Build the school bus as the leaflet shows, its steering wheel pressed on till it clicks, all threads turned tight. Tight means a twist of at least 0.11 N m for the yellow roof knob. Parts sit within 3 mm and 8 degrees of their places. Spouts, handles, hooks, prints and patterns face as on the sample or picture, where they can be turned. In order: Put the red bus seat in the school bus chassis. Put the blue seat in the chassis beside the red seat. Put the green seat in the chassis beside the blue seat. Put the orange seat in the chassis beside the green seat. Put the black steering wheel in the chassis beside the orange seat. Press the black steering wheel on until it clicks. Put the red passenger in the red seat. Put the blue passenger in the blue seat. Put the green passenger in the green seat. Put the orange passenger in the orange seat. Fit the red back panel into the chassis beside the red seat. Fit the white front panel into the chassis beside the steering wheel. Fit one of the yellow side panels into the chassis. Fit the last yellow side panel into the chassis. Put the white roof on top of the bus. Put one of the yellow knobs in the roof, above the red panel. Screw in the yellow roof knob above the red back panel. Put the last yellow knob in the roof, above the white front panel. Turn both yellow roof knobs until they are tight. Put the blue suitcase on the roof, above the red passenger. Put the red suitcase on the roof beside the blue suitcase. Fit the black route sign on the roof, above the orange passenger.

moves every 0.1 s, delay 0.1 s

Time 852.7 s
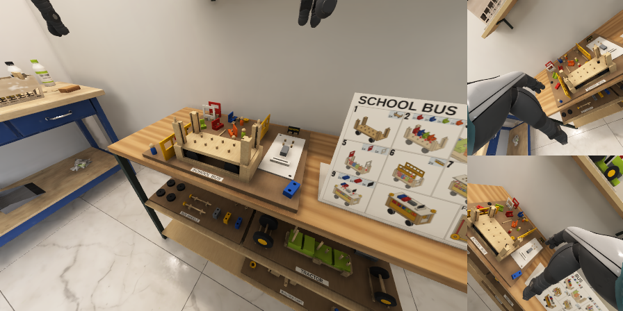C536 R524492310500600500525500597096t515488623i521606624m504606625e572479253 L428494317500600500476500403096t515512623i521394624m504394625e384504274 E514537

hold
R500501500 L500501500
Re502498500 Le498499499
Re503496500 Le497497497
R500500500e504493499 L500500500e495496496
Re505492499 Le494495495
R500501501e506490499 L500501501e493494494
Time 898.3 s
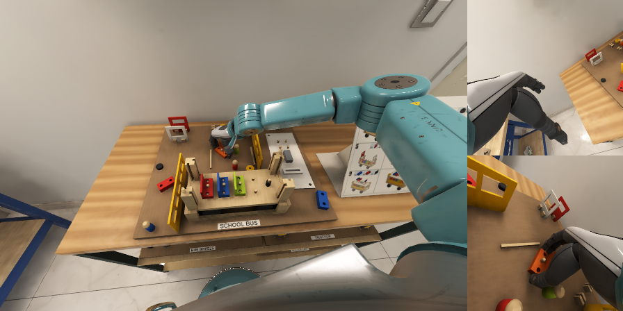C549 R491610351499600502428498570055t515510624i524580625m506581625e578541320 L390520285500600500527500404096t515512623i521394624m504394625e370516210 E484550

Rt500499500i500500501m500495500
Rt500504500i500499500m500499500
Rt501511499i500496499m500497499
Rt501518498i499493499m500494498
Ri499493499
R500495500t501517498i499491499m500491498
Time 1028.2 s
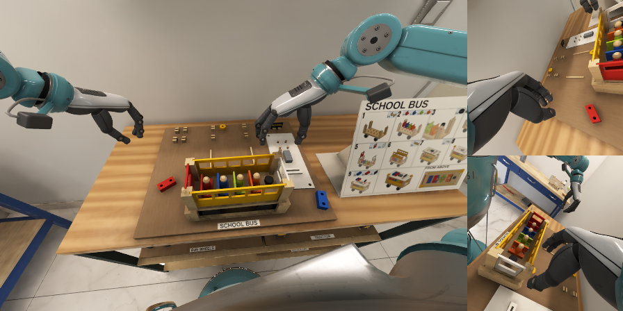C549 R531566322497599487401499511073t515503625i524591626m507591625e617524293 L436565325500600501444501417014t515468625i524438626m506439625e377523249 E484550

R516507516498531501500
R516508517498531501500
R516510517499530501500
R516512516499530501500
R516514516499530502500
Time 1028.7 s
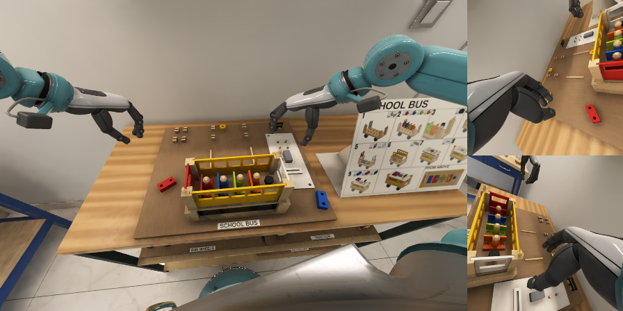C549 R540570330489599488422499562073t515503625i524591626m507591625e625529284 L436565325500600501444501417014t515468625i524438626m506439625e377523249 E484550

R517515516498530502500
R517519516498531502500
R516522516499531502500
R515529516500530502500
R514534515500528502500
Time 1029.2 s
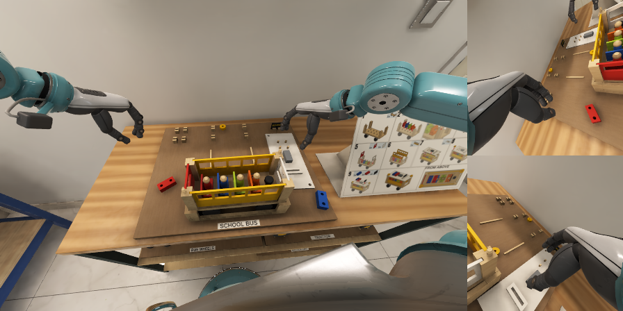C549 R548580339480598494467499594073t515503625i524591626m507591625e628534278 L436565325500600501444501417014t515468625i524438626m506439625e377523249 E484550

R511536511500522502500
R508534507500515501500
R504529504501508500500
R502522502501504500500
R501512501
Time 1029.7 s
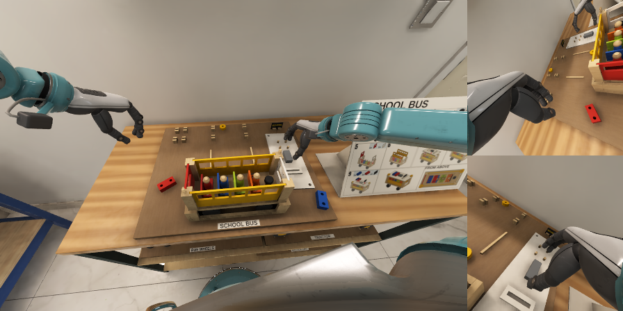C549 R553598344477597501496498600073t515503625i524591626m507591625e626536281 L436565325500600501444501417014t515468625i524438626m506439625e377523249 E484550

R500504500
hold
hold
hold
R500507501t500503500i500497500m500495500
R499515501
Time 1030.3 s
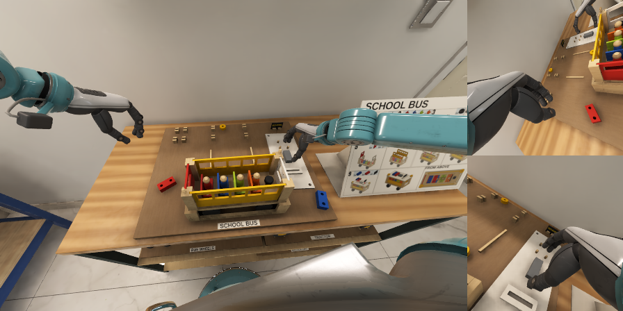C549 R553600344477597502497498600073t515503625i524591626m507591625e626537281 L436565325500600501444501417014t515468625i524438626m506439625e377523249 E484550

R499517501i500497500m500495500
R500515500500500499500t500503500i500497500m500495500
R500512499i500497500m500495500
R500509500t500503500i500497500m500495500
Rt500503500i500496500m500495500
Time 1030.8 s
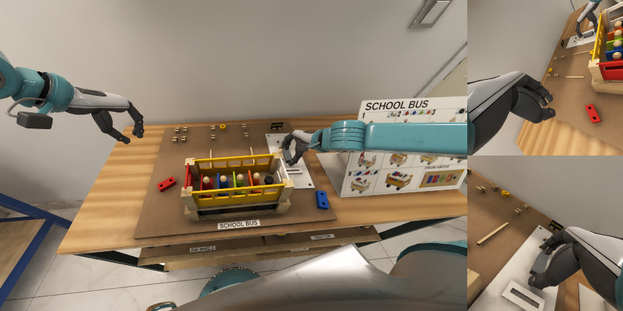C549 R552608344478597501497498600062t515507625i524586626m507582625e625538284 L436565325500600501444501417014t515468625i524438626m506439625e377523249 E484550

Rt500503500m500495500
Rt500503500i500496500m500495500
Rt500503500i500496500m500495500
R500500500t500503500i500496500m500498500
Rt500504500i500495500m500501500
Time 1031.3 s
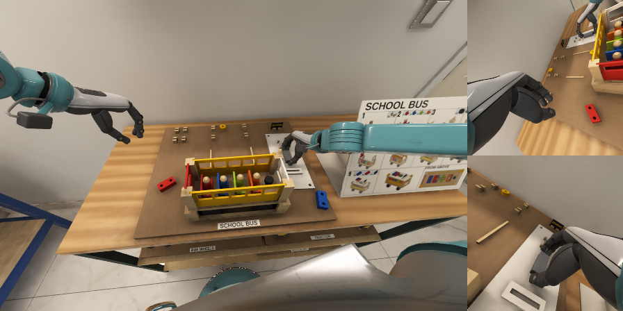C549 R553608344478598501497498600051t515511625i524580626m507576625e624538284 L436565325500600501444501417014t515468625i524438626m506439625e377523249 E484550

Rt500499500i500495500
Ri500494500
Ri500494500
R500494500t500505499i500497499m500497499
R500484500t501516498i499494498m499493498
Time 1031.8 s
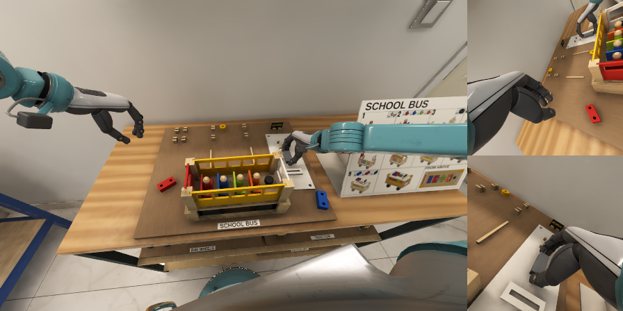C549 R553608344478598501497498600050t515511625i524574626m507577625e624538284 L436565325500600501444501417014t515468625i524438626m506439625e377523249 E484550

R500472500t502526495i499490497m499489497
R500462500t502526495i499488498m499488497
R500454500t501519495i499489498m500489498
R500448500t499490503i501505502m501504503
R497446497499496500500t498490505i501503503m501501504
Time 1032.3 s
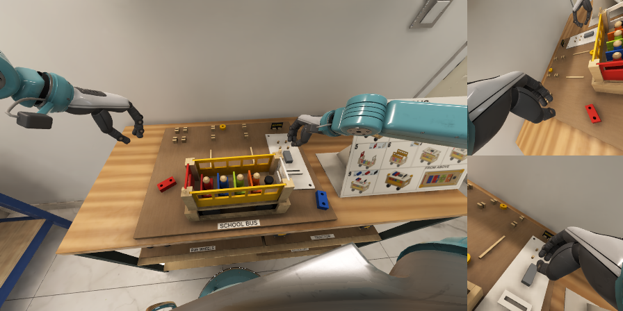C549 R553589344478597502497498600005t517540619i522560623m506562622e626536281 L436565325500600501444501417014t515468625i524438626m506439625e377523249 E484550

R491448492499491500500t499492504i501502502m500500502
R483454487500483500500t499501501i501497500m500496500
R475462481500476500500t500505500i500494500m500495500
R469471477500471500500t500505500m500495500
R468478476500469500500i500495500m500495500e493487511 Le499500500
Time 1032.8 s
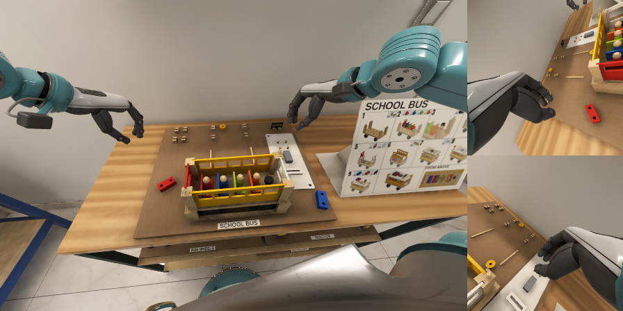C549 R544565337479598495469498595014t515532624i524561626m506562625e626531281 L436565325500600501444501417014t515468625i524438626m506439625e377523249 E484550

R468484476499469500500t500504500i500494500m500495500e490485513
R468489476499470500500t500503500i500494500m500495500
R467493475500470500500t500504500i500494500m500495500
R467494475500469501500t500504500i500495500m500495500
R468496475499469501500t500504500m500496500
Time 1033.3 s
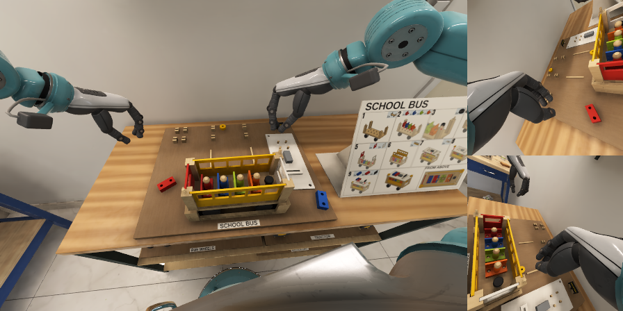C549 R527558324485598484423498564001t516538624i524553626m506554625e621525289 L436565325500600501444501417014t515468625i524438626m506439625e377523249 E484550

R468498476499470500500t500504500
R468501476500470500500i499498499m500499499
R467504475500469501500t501511496i498494497m499494497
R470508476500471501500t502519492i497490496m499490495e469497525
R474513480500475500500t501513495i498493497m499493497e471498522
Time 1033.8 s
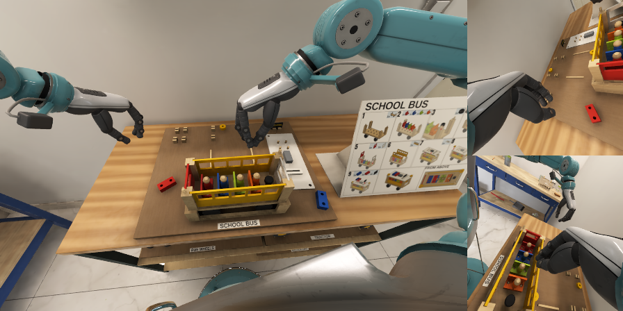C549 R510558310496597478401498512000t515542624i523550625m506550625e607521303 L436565325500600501444501417014t515468625i524438626m506439625e377523249 E484550

R482517486500483500500t500504499i499497499m500498500
R492518493t500501500i500498499m500499500
R499514499t500501499i500499499m500500499
R500507500500500500500m500500499
R500502500t500502499
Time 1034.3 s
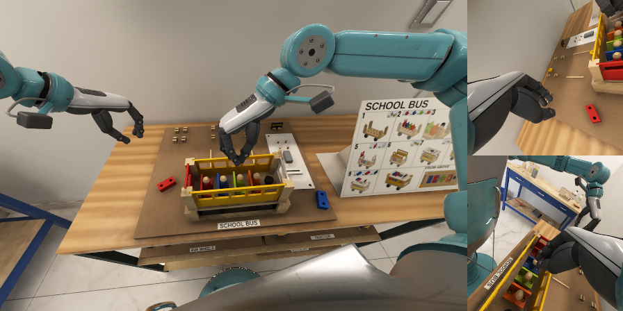C549 R504566306500597478400498492000t515541624i524550625m506549625e598522310 L436565325500600501444501417014t515468625i524438626m506439625e377523249 E484550

hold
hold
hold
R505496504500504500500t500499500i500502501m500503501
R511492509500510500500t499484502i503517503m501518503
R520493515500518500500t499467502i501530502m501531502
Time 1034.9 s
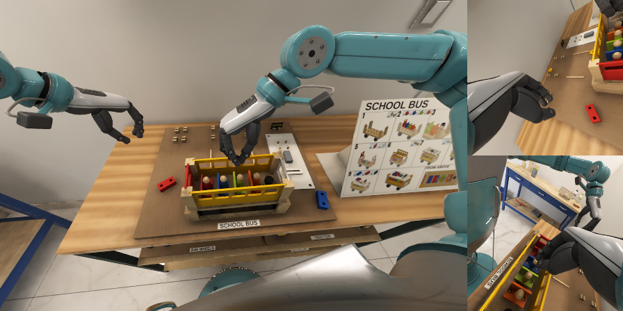C549 R505566306500597478400499494000t515541624i524551625m506550625e599523309 L436565325500600501444501417014t515468625i524438626m506439625e377523249 E484550

R527497520500525501500t500464500i500531500m500531500
R531501523500529501500i499523498m499525498
R532503524500530500500i498514497
R531505524500530500500i499507498
R531507524500530500500i499503500
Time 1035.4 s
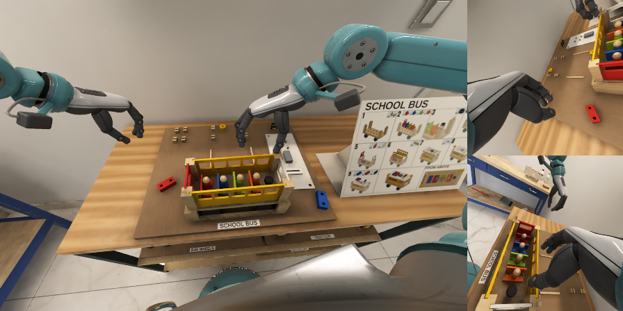C549 R518564317489597480407498538069t515504625i525588626m506589626e614525297 L436565325500600501444501417014t515468625i524438626m506439625e377523249 E484550

R532510524500530500500
R532512524500530499500
R532515524500530499500
R531518524500530500500
R531523524500530500500
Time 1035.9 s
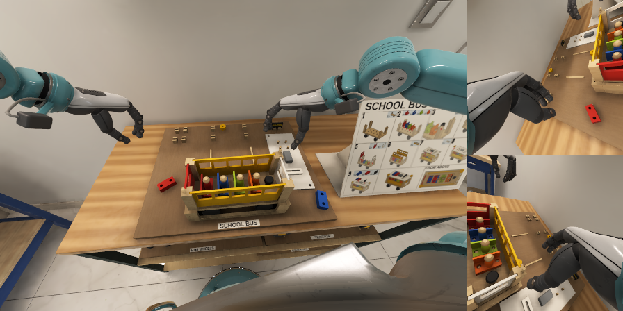C549 R535570330481597488441498581074t515502624i524591626m506591625e624531284 L436565325500600501444501417014t515468625i524438626m506439625e377523249 E484550

R531528523500529500500
R527535521500526500500
R522539518501522500500
R516539512501516499500
R510535507500510499500
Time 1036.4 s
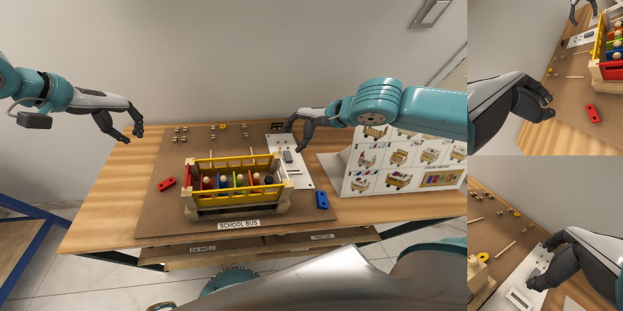C549 R550586341477597499487498599074t515502624i524591626m506591625e627535279 L436565325500600501444501417014t515468625i524438626m506439625e377523249 E484550

R505528504500505500500
R502521502e498500505
R500511500
R500503500
hold
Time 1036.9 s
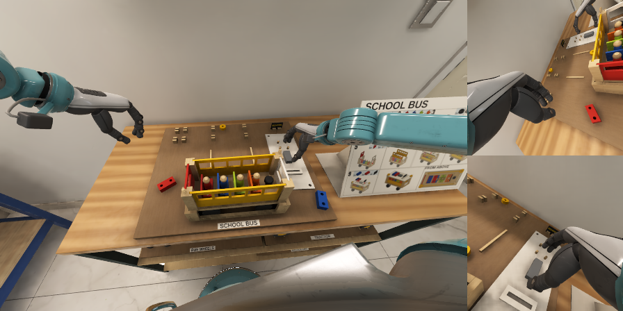C549 R553600344477597501497498600074t515502624i524591626m506591625e626537281 L436565325500600501444501417014t515468625i524438626m506439625e377523249 E484550

R500500500
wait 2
R500507500t500506500i500497500m500495500
R500515500
R500517500500501499500t500506500m500495500
R500515500t500505500i500497500m500495500
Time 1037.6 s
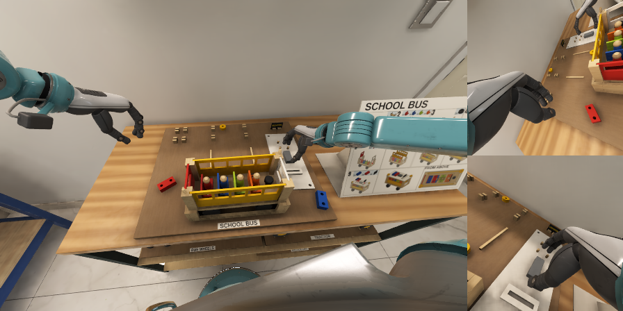C549 R553603344477597501496498600067t515506624i524589626m506588625e626537282 L436565325500600501444501417014t515468625i524438626m506439625e377523249 E484550

R499512500t500505500i500497500m500495500
R500509500t500505500i500497500m500495500
R500505500t500504500i500497500m500495500
Rt500504500i500497500m500495500
Rt500504500i500496500m500495500
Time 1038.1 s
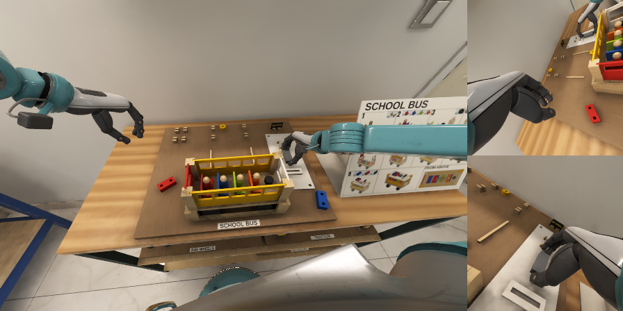C549 R553609344478598501497498600054t515513624i524585626m506581625e625538284 L436565325500600501444501417014t515468625i524438626m506439625e377523249 E484550

Rt500504500i500496500m500495500
Rt500499500i500496500m501500500
Ri500495500
Ri500495500
Ri500494500
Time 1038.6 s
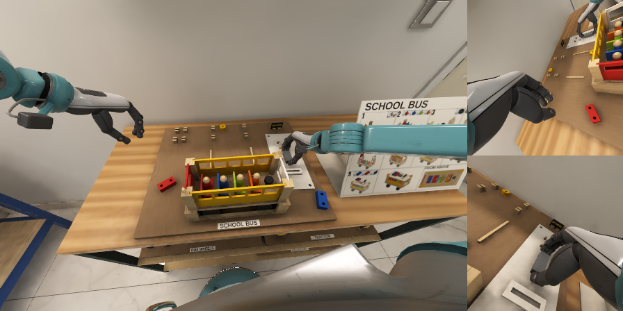C549 R553609344478598502497498600049t515514624i523579626m507578626e625538284 L436565325500600501444501417014t515468625i524438626m506439625e377523249 E484550

Rt500501500i500498500m500499500
Rt500512499i500494499m499494499
Rt501522497i499490498m499490498
Rt502528494i499487497m499488496
hold
Rt502528494i499485497m500487496
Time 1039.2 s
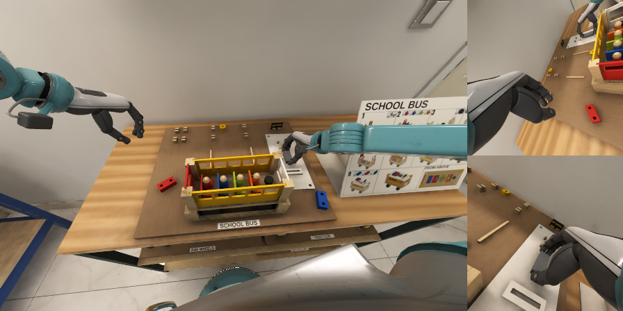C549 R553609344478598502497498600044t515516624i524575626m506575625e625538284 L436565325500600501444501417014t515468625i524438626m506439625e377523249 E484550

Rt502527494
hold
R500498500
R500489500
R500478500
R500466500
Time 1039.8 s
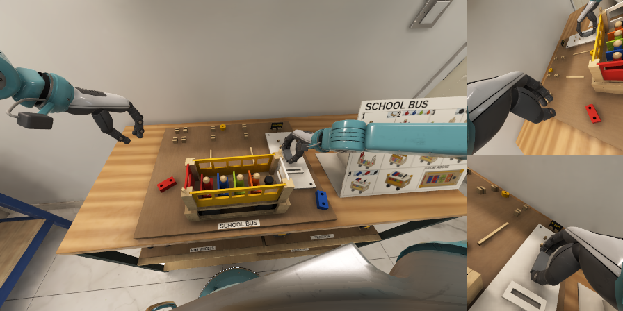C549 R553606344478598502497498600044t515516624i524575626m507575625e625538284 L436565325500600501444501417014t515468625i524438626m506439625e377523249 E484550

R500457500
R500450500
R499446499500499500500
R494446495500494500500
R487449490500487500500
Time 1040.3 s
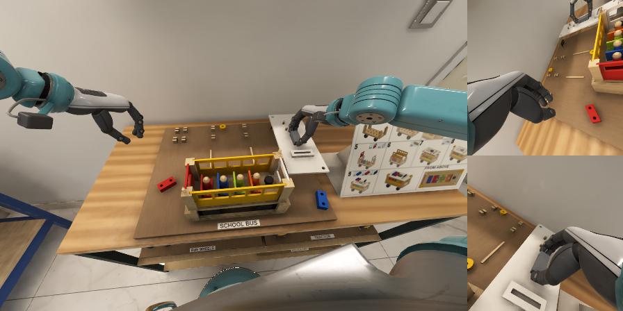C549 R552581343478598501496498600044t515516624i524575626m507575625e627535280 L436565325500600501444501417014t515468625i524438626m506439625e377523249 E484550

R479457484500479500500
R472466479499473500500
R468475476499470500500e494487510 Le499500500
R467482476500470500500
R468487476500470500500
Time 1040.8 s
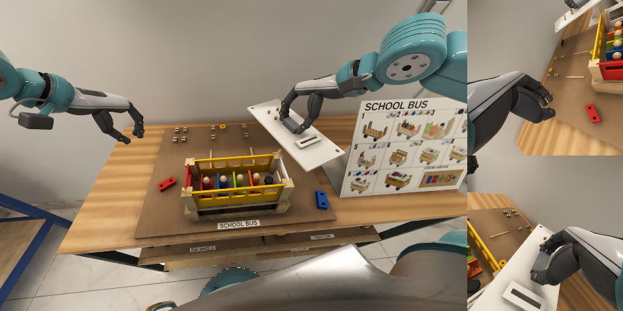C549 R539562333480598492454498589044t515516624i524575626m507575625e625530283 L436566325500600501444501417014t515468625i524438626m506439625e377524249 E484550

R468490476500469500500
R467492476500469501500t503528494i498485497
R467495476499470501500e482488521
R468497476499470500500e479487523
R468499476500469500500
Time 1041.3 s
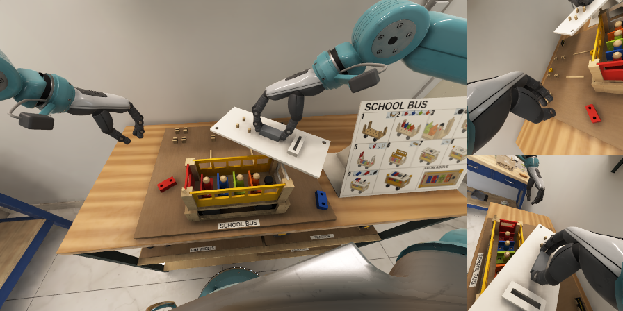C549 R522558320487598482414498550044t515516625i524575626m507575625e618524293 L436566325500600501444501417014t515468625i524438626m506439625e377523249 E484550

R467502475500469501500
R468505476500470501500
R472510478500474500500
R477516482500479500500
R487518490500488500500e483504512
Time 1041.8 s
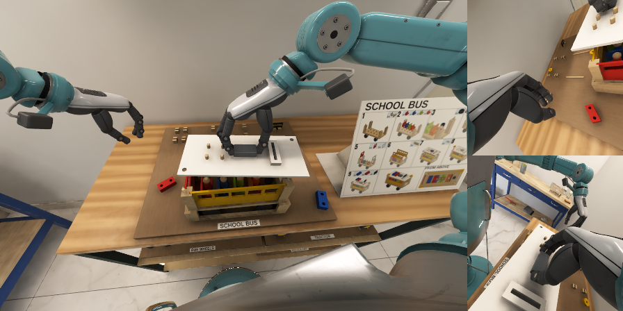C549 R506561307498598478400498500044t515516625i524575626m507575625e603521307 L436565325500600501444501417014t515468625i524438626m506439625e377523249 E484550

R496517497e494503504
R500510500
R501503500500500501500
hold
hold
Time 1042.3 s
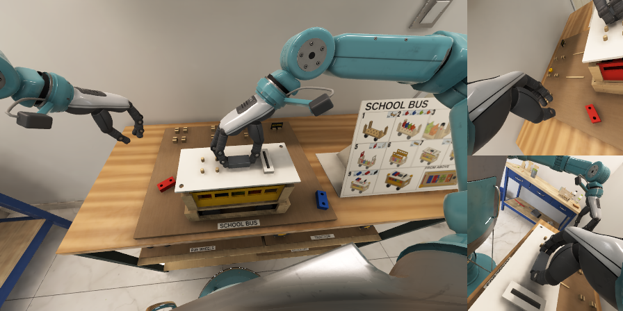C549 R504566306499598478400498493044t515516625i524575626m507575625e599523310 L436565325500600501444501417014t515468625i524438626m506439625e377523249 E484550

hold
R500501499500500499500
R500503499499500498500
R500504500
R500505500
R500507500
R500509500t504528493
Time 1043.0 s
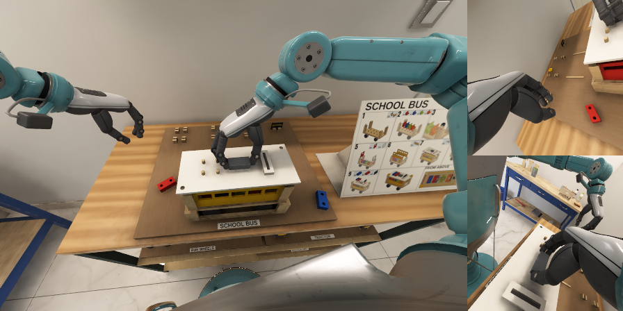C549 R504568305501597477400499493044t515516625i524575626m507575625e598523310 L436565325500600501444501417014t515468625i524438626m506439625e377523249 E484550

R500510500
R500509500
hold
R500501500
hold
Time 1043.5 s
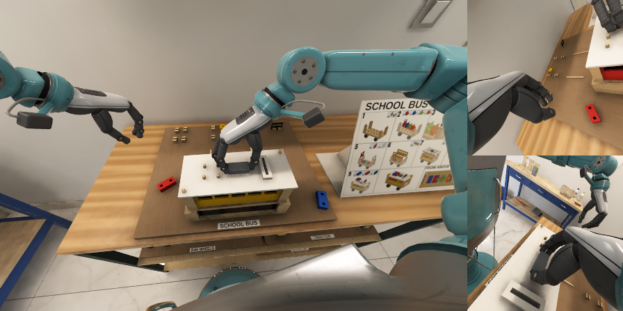C549 R504572305501597477400499493044t516516624i524575626m507575625e598525310 L436565325500600501444501417014t515468625i524438626m506439625e377523249 E484550

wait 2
Rt501514498i499492499m500494499
R500500500t500500501i500499500m500499500
Rt500499500i500501500m500501500
R500500500t500499500i500502500m500502500
Rt500499500i500502500m500502500
Rt500498500i500503500m500503500
R500499500t500495500i500507500m500507500
R500497500t500497500m500505500
R500492500
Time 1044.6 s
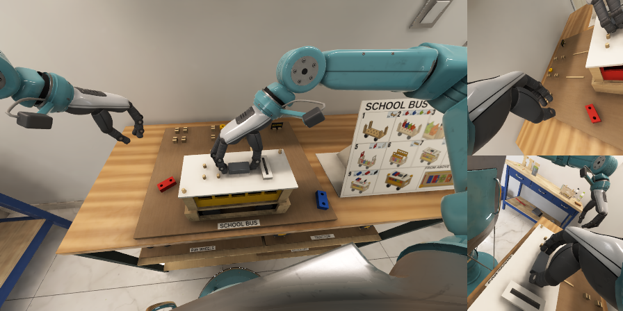C549 R504572305501597477400499493056t515510625i524581626m507582625e598525310 L436565325500600501444501417014t515468625i524438626m506439625e377523249 E484550

R501487502
R504483509503500500500t500501500
R509483518505500501500
R515491529508499502500m500501500
R518503536510498502500e511502493
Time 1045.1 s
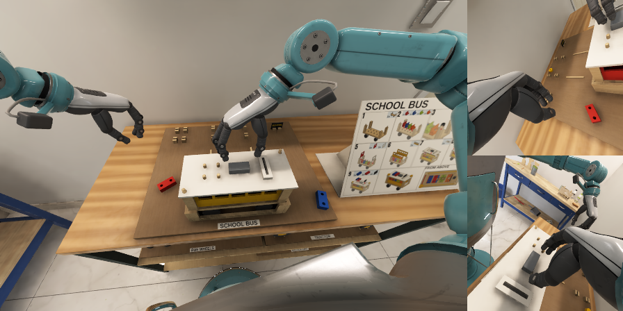C549 R507565311500598482400498492058t515510625i524584626m507583625e600523309 L436565325500600501444501417014t515468625i524438626m506439625e377524249 E484550

R518518536510498501500
R516529532509499501500
R513538525507499501500
R509543518505499501500
R506545511
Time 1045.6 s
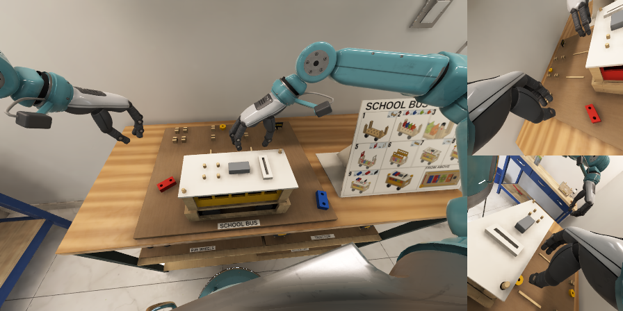C549 R515578328498600497401497489058t515510625i524584626m507584625e605529306 L436565325500600501444501417014t515468625i524438626m506439625e377523249 E484550

R503542505502500500500e499514501
R501537502e499510501
R500530500
R500524500
R500517500
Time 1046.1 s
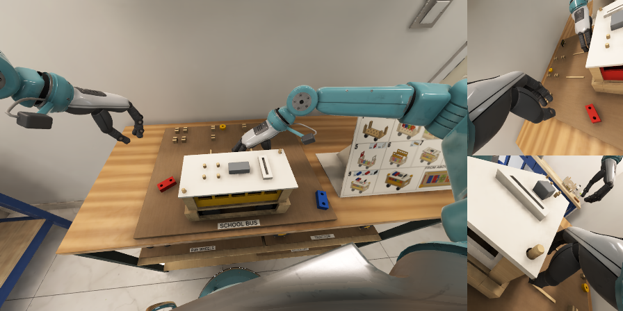C549 R516598330498600499401497489058t515510625i524584626m507584625e605536307 L436565325500600501444501417014t515468625i524438626m506439625e377523249 E484550

R500509500
hold
hold
R500500500
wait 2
R499508500t500504500i500496500m499495500
R499515500
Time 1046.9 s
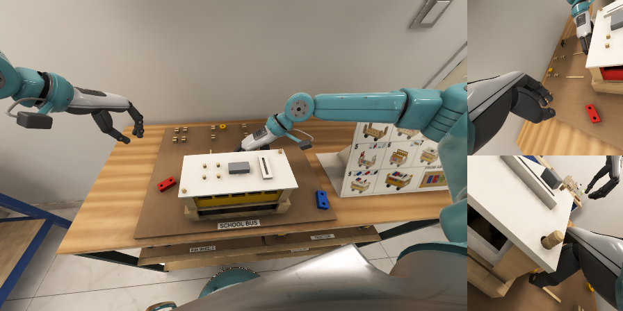C549 R516601330498600500401498489058t515510625i524584626m507584625e604539307 L436565325500600501444501417014t515468625i524438626m506439625e377523249 E484550

R500517500t500504500i500496500m500495500
R500515500t500504500i500495500m500495500
R500512500t500504500i500495500m500495500
R500509500t500504500i500494500m500495500
R500505500t500504500i500494500m500495500
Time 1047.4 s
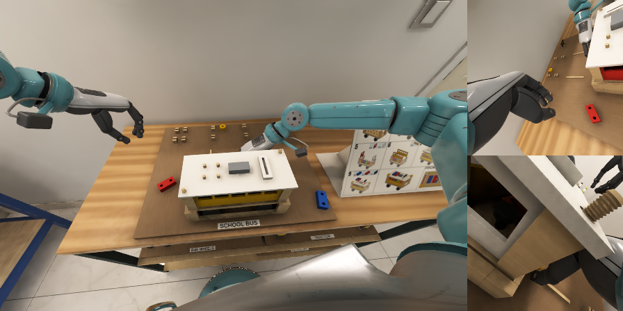C549 R516609330498600499401498489045t516516625i524577626m506576625e603542308 L436565325500600501444501417014t515468625i524438626m506439625e377523249 E484550

Rt499504500i500494500m500495500
Rt499505500i500493500m500495500
Rt500505500i500493500m500495500
Rt500506499i500493499m500495500
Rt500506499i500493499m500495500
